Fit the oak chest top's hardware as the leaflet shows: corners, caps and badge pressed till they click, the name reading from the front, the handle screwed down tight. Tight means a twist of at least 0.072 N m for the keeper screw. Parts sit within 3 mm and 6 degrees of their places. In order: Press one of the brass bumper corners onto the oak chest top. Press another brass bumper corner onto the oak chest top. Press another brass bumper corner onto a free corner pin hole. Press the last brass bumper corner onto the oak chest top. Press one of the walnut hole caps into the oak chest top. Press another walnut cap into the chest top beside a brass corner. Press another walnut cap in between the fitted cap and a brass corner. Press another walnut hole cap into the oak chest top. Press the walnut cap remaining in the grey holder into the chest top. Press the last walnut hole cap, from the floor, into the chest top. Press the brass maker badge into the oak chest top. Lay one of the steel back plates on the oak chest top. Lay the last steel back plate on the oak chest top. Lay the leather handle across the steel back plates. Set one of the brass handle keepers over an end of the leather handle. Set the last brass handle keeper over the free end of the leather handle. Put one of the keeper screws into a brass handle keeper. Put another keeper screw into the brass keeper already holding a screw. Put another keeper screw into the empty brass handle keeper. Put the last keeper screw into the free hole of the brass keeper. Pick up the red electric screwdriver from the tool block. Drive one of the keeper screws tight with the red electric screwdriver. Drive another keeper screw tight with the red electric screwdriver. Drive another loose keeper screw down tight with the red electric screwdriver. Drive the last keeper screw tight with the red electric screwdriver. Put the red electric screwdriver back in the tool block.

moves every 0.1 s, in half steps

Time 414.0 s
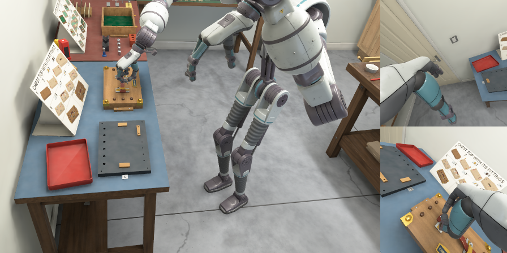C540 R439751629500600500414500449000t524546633i527568636m509555579e487667750 L525625464500600500586500550119t521514652i530370654m506370654e624655472

R489536537
R491542525
R494544518
R496536510
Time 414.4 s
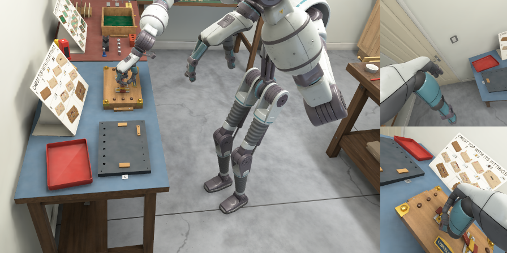C540 R437759634500600500414500449000t524546633i527568636m509555579e489668753 L525625463500600500586500550119t521514652i530370654m506370654e624655472

R498520505
hold
hold
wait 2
R500502500498500501500
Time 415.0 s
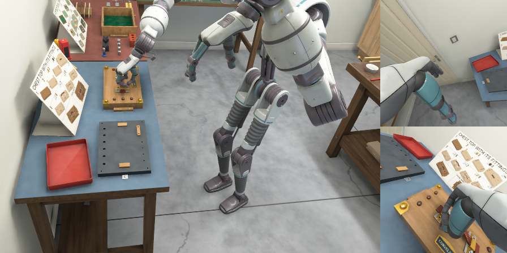C540 R437761635500600500414500449000t524546633i527568636m509555579e489669753 L525625463500600500586500550119t521514652i530370654m506370654e624655472

R500504500
R500506500496500502500
R500506500
R500508500
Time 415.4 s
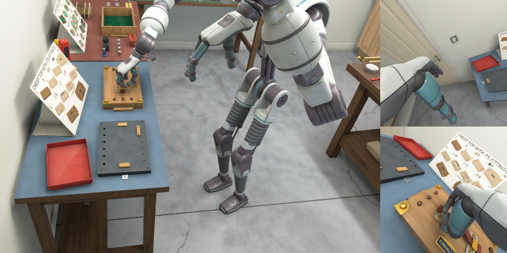C540 R437762635499600498414498449000t524546633i527568636m509555579e490670754 L525625463500600500586500550119t521514652i530370654m506370654e624655472

R500508500
R500510500
R500510500
hold
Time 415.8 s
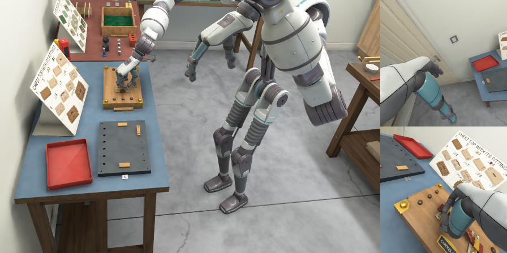C540 R437764635499600498414498449000t524546633i527568636m509555579e490671753 L525625463500600500586500550119t521514652i530370654m506370654e624655472

hold
hold
Rt500503499i501497498
Rt500500501i500499500
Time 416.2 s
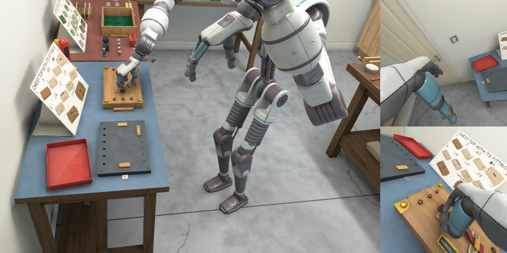C540 R437764635499600498414498449000t524546633i528568636m509555579e490671753 L525625463500600500586500550119t521514652i530370654m506370654e624655472

Rt500499500i500501500
hold
Rt500498499i500502500
Rt500496500i499506500m500499505
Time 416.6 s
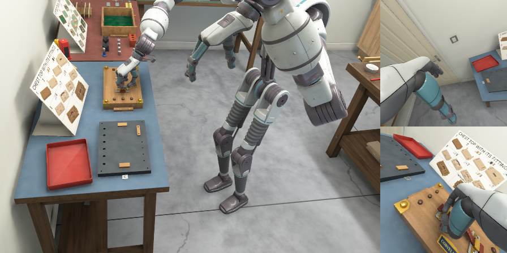C540 R437764635499600498414498449000t524544633i528569636m509555579e490671753 L525625463500600500586500550119t521514652i530370654m506370654e624655472

Rt500495500i499506500m500498509
Rt500497500m500498509
Rt500499500m500500508
Ri500501499m500501505
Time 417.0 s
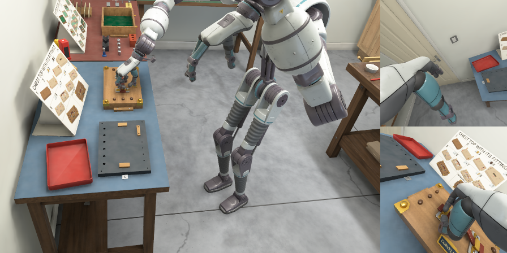C540 R437764635499600498414498449003t524541633i527575636m509553590e490671753 L525625463500600500586500550119t521514652i530370654m506370654e624655472

hold
hold
R500492500
R500478500m500500501
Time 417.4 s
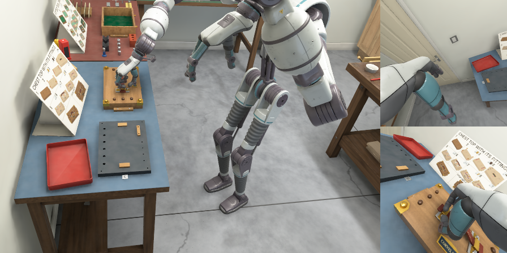C540 R437763635499600498414498449004t524541633i527576635m509554592e490670754 L525625463500600500586500550119t521514652i530370654m506370654e624655472

R498454501
R497428499e498464512
R493428499500492500500
R483454496502478499500
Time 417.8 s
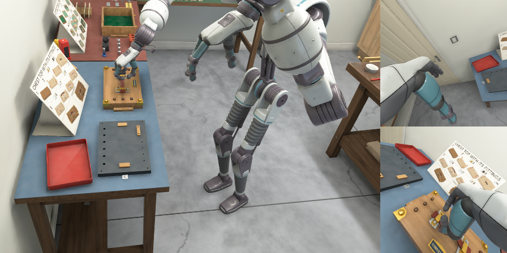C540 R436749634499600498417498445004t524541633i527576635m509554593e490664756 L525625463500600500586500550119t521514652i530370654m506370654e624655472

R477484497502468499500
R469492493500464500500
R467498494502462499500
R470502495502462499500
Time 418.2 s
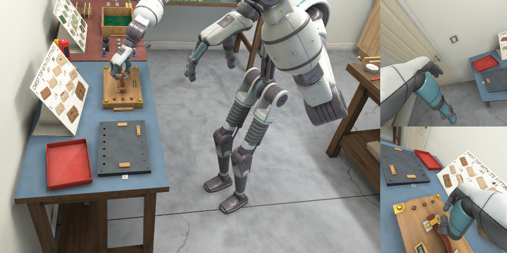C540 R430749633500600500434500425004t524541633i527576635m509554593e488662755 L525625463500600500586500550119t521514652i530370654m506370654e624655472

R472502494502464499500
R476502495502468499500
R476504495500476500500
R472508496
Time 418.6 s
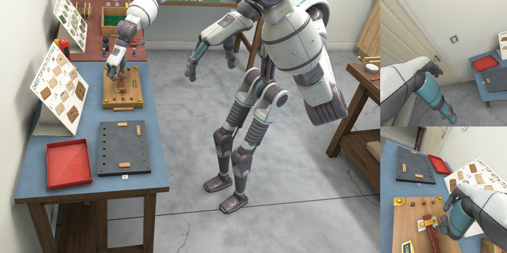C540 R426749632500600500450500413004t524541633i527576635m509554593e486661752 L525625463500600500586500550119t521514652i530370654m506370654e624655472

R475506497
R488502496500500500500
hold
hold
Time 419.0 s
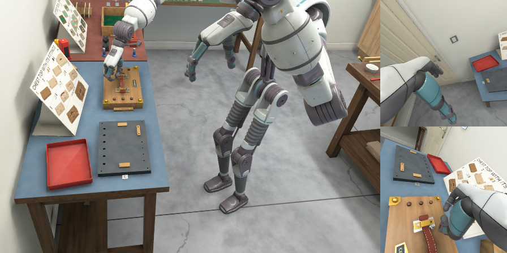C540 R422750632500600500451500413004t524541633i527576635m509554593e485662750 L525625463500600500586500550119t521514652i530370654m506370654e624655472

hold
Rt500499502i499502503
Rt500492509i497512513
Rt500472519i495532519
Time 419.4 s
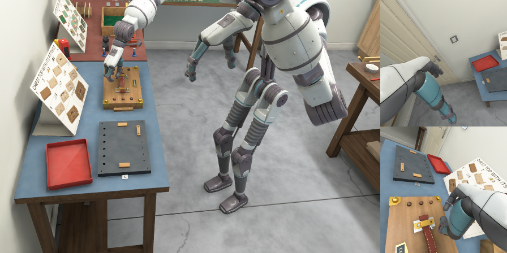C540 R422750632500600500451500413012t524536639i524584644m509554593e485662750 L525625463500600500586500550119t521514652i530370654m506370654e624655472

Rt498455517i496545514
Rt500456509i498538504
Rt499473501
Rt499489498i501508498
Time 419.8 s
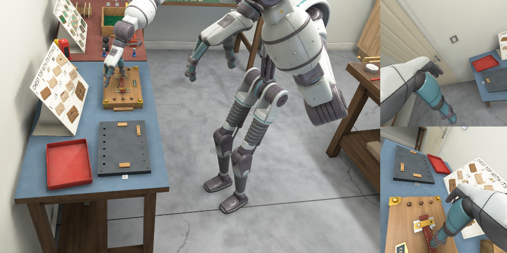C540 R422750632500600500451500413082t523488653i521627653m509554593e485662750 L525625463500600500586500550119t521514652i530370654m506370654e624655472

Rt498496499
hold
Ri500501500
Rt499507501i499491502
Rt500511501i499487502
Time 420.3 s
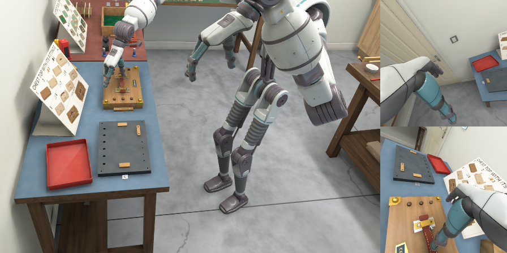C540 R422750632500600500451500413083t521488652i522628653m509554593e485662750 L525625463500600500586500550119t521514652i530370654m506370654e624655472

Rt500513501i500485501
Rt500511500i500489500
Rt500511500i500490500
Rt500511500i500490500
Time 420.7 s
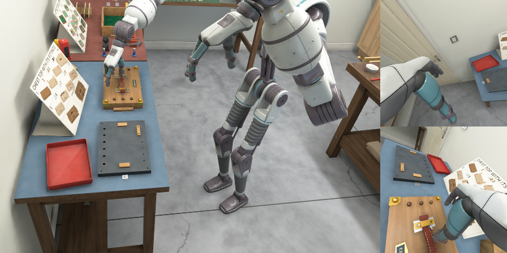C540 R422750632500600500451500413059t521503653i521610655m509554593e485662750 L525625463500600500586500550119t521514652i530370654m506370654e624655472

Rt500511500i500489500
Rt500511500i500489500
Rt500510500i500495500
Rt500503500i500496500
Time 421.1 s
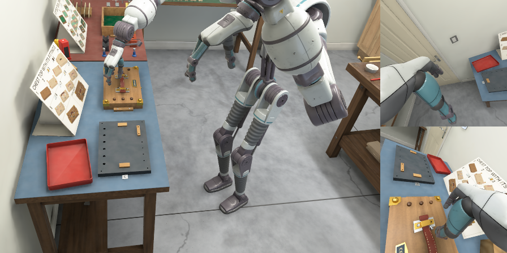C540 R422750632500600500451500413039t521516653i521598655m509554593e485662750 L525625463500600500586500550119t521514652i530370654m506370654e624655472

Rt500503500i500498500
Rt500499500
Rt500504500i500495500m500500498
Rt500501500i500499500m500501500
R500502500t500504500i500498500
R500508500t500506500i500496500m500500501
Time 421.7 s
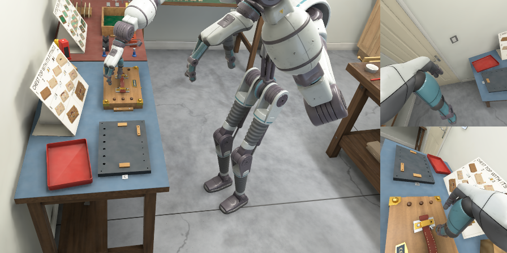C540 R422750632500600500451500413034t521520653i522594655m509555592e485662750 L525625463500600500586500550119t521514652i530370654m506370654e624655472

R500514500t500509500i501492500
R500516500t500511500i501494500
R498516501t500503500i501495500
R498516501500498500500t500503500i500495500
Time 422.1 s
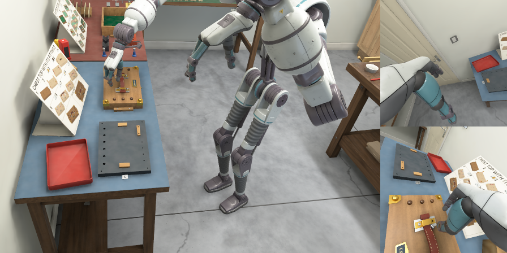C540 R422754632500600500451500413020t521530653i523587655m509554593e485663749 L525625463500600500586500550119t521514652i530370654m506370654e624655472

R501518502t500499500i500499500
R501518502t500504499i500497499m500500499
R500516500t500501500i500499500m500500501e497500497
R500514500t500499500i499500500m500500501
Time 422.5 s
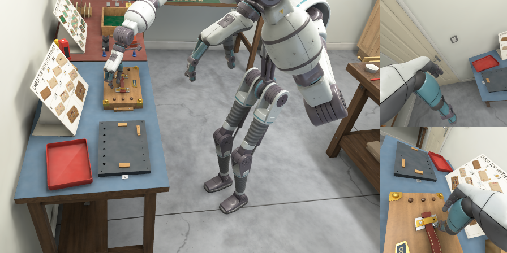C540 R422757632500600500452500412017t521531653i523584654m509554593e484664748 L525625463500600500586500550119t521514652i530370654m506370654e624655472

R500514500t500502500i500498500m500500499
Rt500507499i501493499m500500496
Rt500499500i500501500m500501500
Rt500502500i500498500m500500501
Rt500498501i500503501
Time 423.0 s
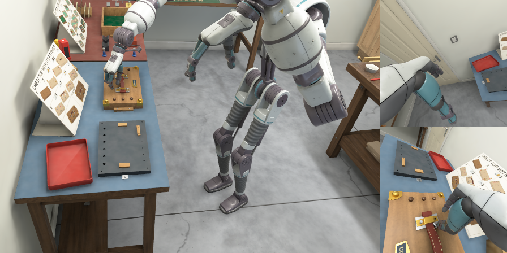C540 R422758632500600500452500412015t521533653i523582654m509554592e484664748 L525625463500600500586500550119t521514652i530370654m506370654e624655472

R500502500m500500501
R500506500
R500510500499500498500
R500510500
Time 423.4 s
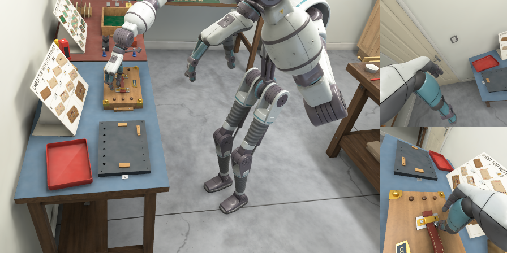C540 R422760632501600500452500412016t521533653i523583655m509554593e484665748 L525625463500600500586500550119t521514652i530370654m506370654e624655472

R500510500498500501500
R503508501
hold
R500502500
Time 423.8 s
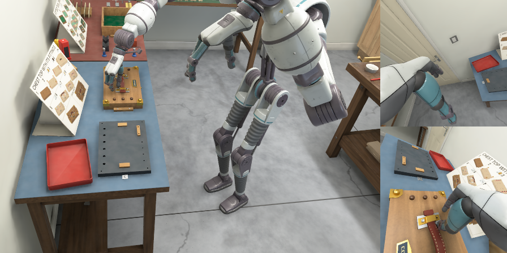C540 R423761632500600499452499412016t521533653i523583655m509555593e484666748 L525625463500600500586500550119t521514652i530370654m506370654e624655472

hold
hold
R499502498
hold
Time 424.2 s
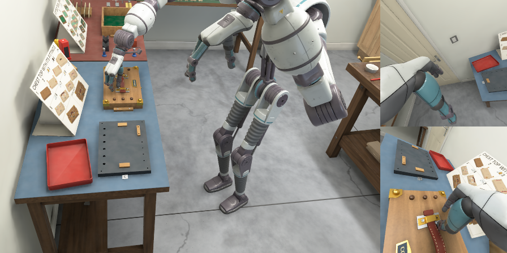C540 R423762632500600499452499412016t521533653i523583655m509555593e484666748 L525625463500600500586500550119t521514652i530370654m506370654e624655472

R500502500
R500502500
hold
R500504500
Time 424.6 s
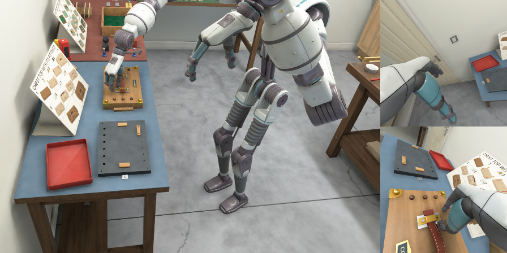C540 R423762632500600499452499412016t521532653i523583655m509555593e484666748 L525625463500600500586500550119t521514652i530370654m506370654e624655472

R500500500
hold
hold
hold
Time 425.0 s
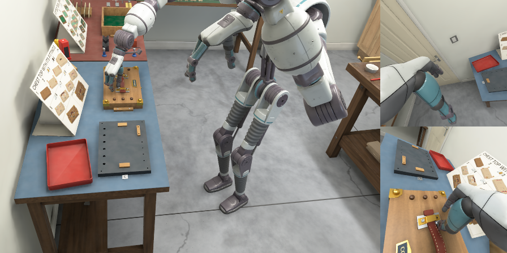C540 R423762632500600499452500412016t521532653i523583655m509555593e484666748 L525625463500600500586500550119t521514652i530370654m506370654e624655472

hold
hold
R498500501
R496502502
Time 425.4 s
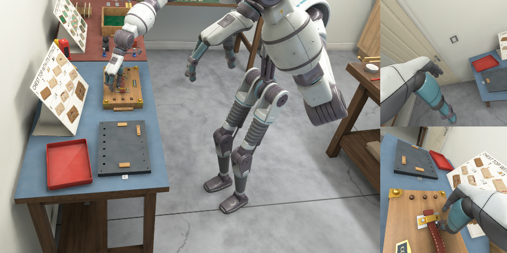C540 R422762632500600499452499412016t521533653i523583655m509555593e484666748 L525625463500600500586500550119t521514652i530370654m506370654e624655472

R495502504
R495500504
R493500505
R493500505
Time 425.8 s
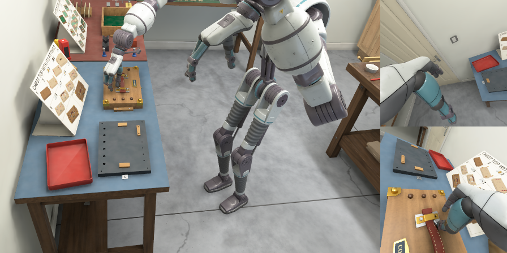C540 R421762633500600499452499412016t521533653i523583655m509555593e484666748 L525625463500600500586500550119t521514652i530370654m506370654e624655472

R493500505
R493500505
R492500506
R492500506
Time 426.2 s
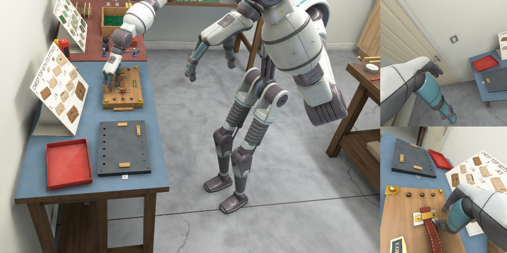C540 R420762634500600499452499412016t521533653i523583655m509555593e484666748 L525625463500600500586500550119t521514652i530370654m506370654e624655472

R493500505
R493500505
hold
R498500501
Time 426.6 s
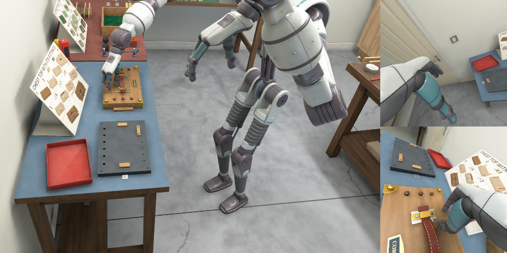C540 R418762635500600499452499412016t521533653i523583655m509555593e484666748 L525625463500600500586500550119t521514652i530370654m506370654e624655472

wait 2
R502494499502500499500t500504500i500496500
R506488498t500504499i500497499
R508488494506500498500t500507498i500493498m500500497
R510496494507500497500t500502500i500498500m499500500
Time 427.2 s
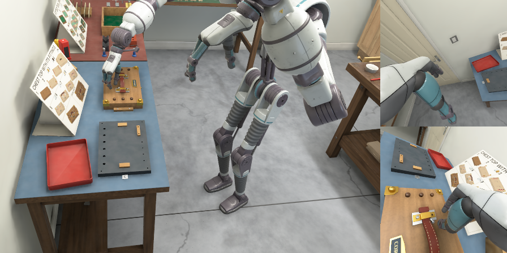C540 R419760635501600501452501412009t522537653i523579654m509555592e484665748 L525625463500600500586500550119t521514652i530370654m506370654e624655472

R514502492508500494500t500501500i500499500m500499500
R514504492508500494500t500503500i500497500m500500499
R513502490509500496500t500499500i500500501m500500501
R512502493507500497500t500501500i500499500
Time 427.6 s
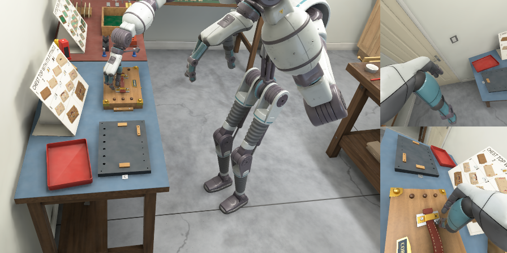C540 R422761633504600506452508413006t522539653i524577654m509554591e482666745 L525625463500600500586500550119t521514652i530370654m506370654e624655472

Rt500498501i500502501
Ri500501500
hold
hold
hold
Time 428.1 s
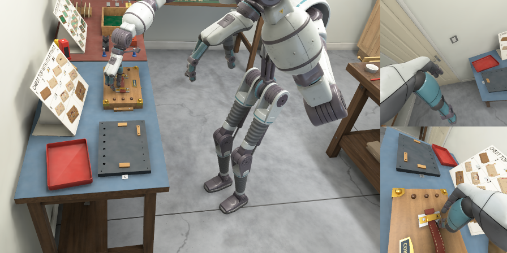C540 R423761633505599509452510413009t521537653i524578655m508554593e482666745 L525625463500600500586500550119t521514652i530370654m506370654e624655472

R500504500
R499506498502500499500
R499506498
R500504500
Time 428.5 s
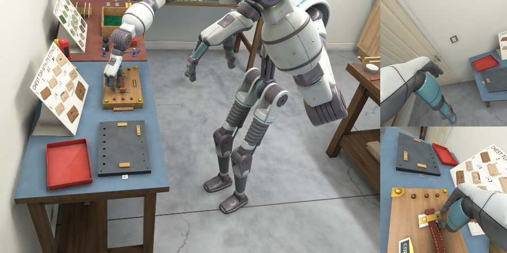C540 R423762632505599510452511413009t521537653i524578655m508554593e482666744 L525625463500600500586500550119t521514652i530370654m506370654e624655472

R501504502
hold
R500502500
hold
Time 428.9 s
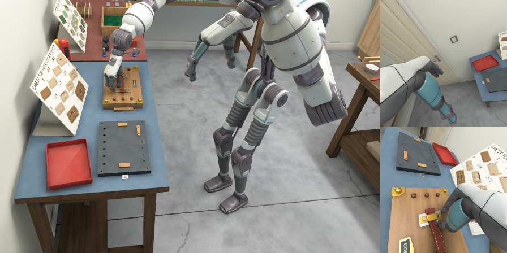C540 R423762633505599510452511413009t521537653i524578655m508554593e482666744 L525625463500600500586500550119t521514652i530370654m506370654e624655472

R500504500
hold
R500502500
R500500500t500501500
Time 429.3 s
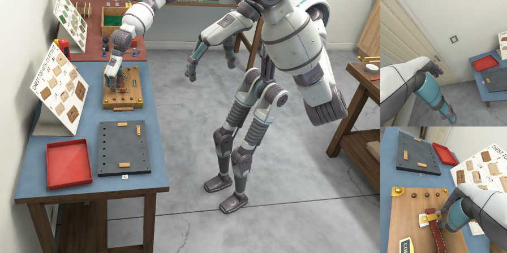C540 R423763633505599510452511413009t521537653i524578655m508554593e482666744 L525625463500600500586500550119t521514652i530370654m506370654e624655472

hold
hold
hold
Rt500500499
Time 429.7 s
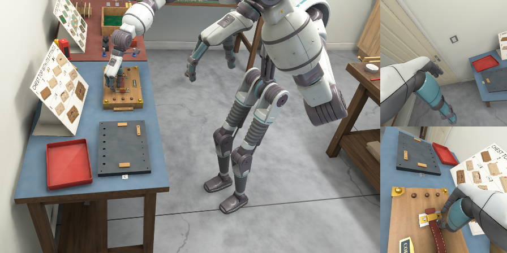C540 R423763633505599510452511413008t521538654i524578655m508554593e482666744 L525625463500600500586500550119t521514652i530370654m506370654e624655472

hold
hold
hold
Rt500500501
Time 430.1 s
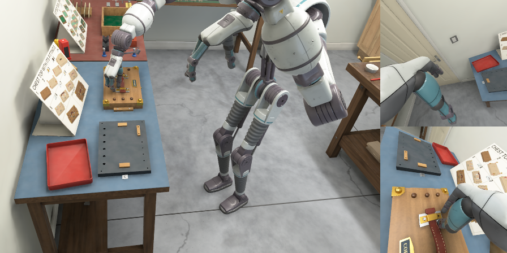C540 R423763633505599510452511413008t521538653i524578655m508554593e482666744 L525625463500600500586500550119t521514652i530370654m506370654e624655472

R500502500
R500504500
R498506501
R497506503
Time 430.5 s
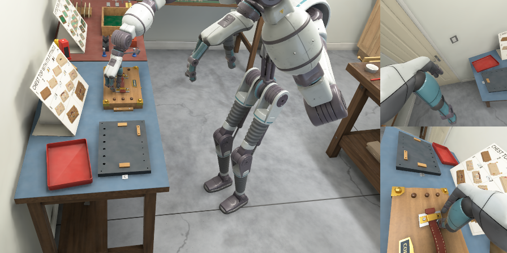C540 R423763633505599510452511413008t521538653i524578655m508554593e482667744 L525625463500600500586500550119t521514652i530370654m506370654e624655472

R497504503
R495504504
R493504505t500499500
R492504508
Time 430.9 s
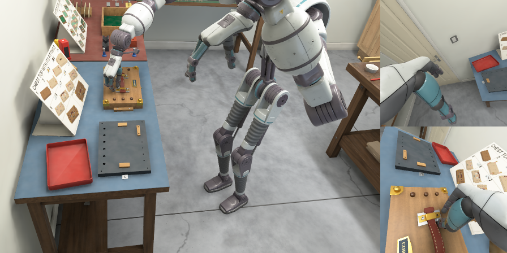C540 R422763633505599510452511413008t522538653i524578655m508554593e482667744 L525625463500600500586500550119t521514652i530370654m506370654e624655472

R492504508
R492502506
R490502506
R490502506
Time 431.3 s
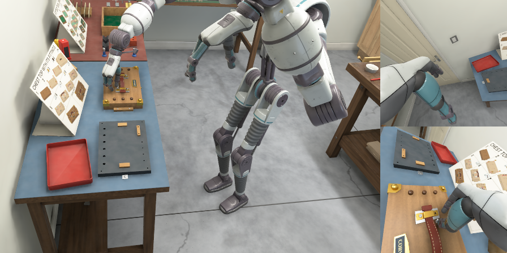C540 R420763635505599510452511413008t521537653i524578655m508554593e482667744 L525625463500600500586500550119t521514652i530370654m506370654e624655472

R490502506
R492502508
R492502508i499501500
R493504505
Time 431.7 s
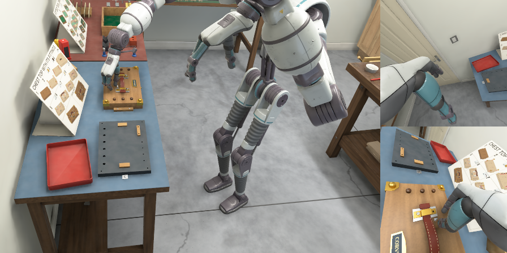C540 R419763636505599510452511413008t521537653i523578655m508554593e482666744 L525625463500600500586500550119t521514652i530370654m506370654e624655472

hold
hold
R498492501
R497480503i499502501
R498466501i500501500
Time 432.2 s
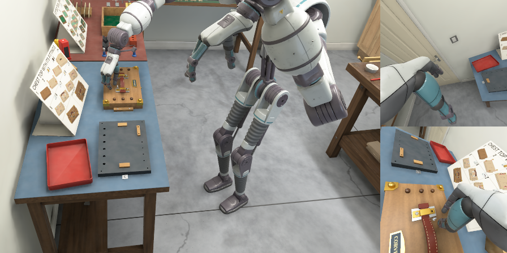C540 R418761637505599510452511413009t521537653i523579655m508554593e482666745 L525625463500600500586500550119t521514652i530370654m506370654e624655472

R500458500
R500458500i500499500
R500464500
R500480500
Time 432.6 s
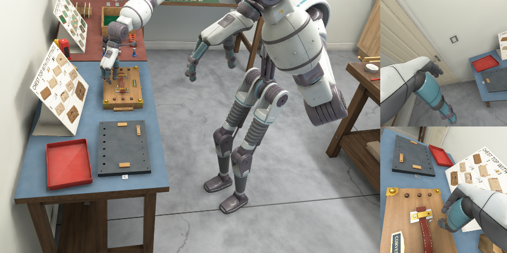C540 R418753637505599510452511413009t521537653i523579655m508554593e482663746 L525625463500600500586500550119t521514652i530370654m506370654e624655472

hold
hold
hold
hold
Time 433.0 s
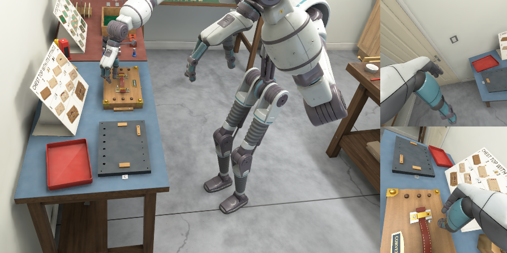C540 R418752637505599510452511413008t521537653i523578655m508554593e482663747 L525625463500600500586500550119t521514652i530370654m506370654e624655472

Rt500499500i500503500
Rt500488502i499515502
Rt500475503i499524503
Rt500459500i498540499
Rt500460497i499536496
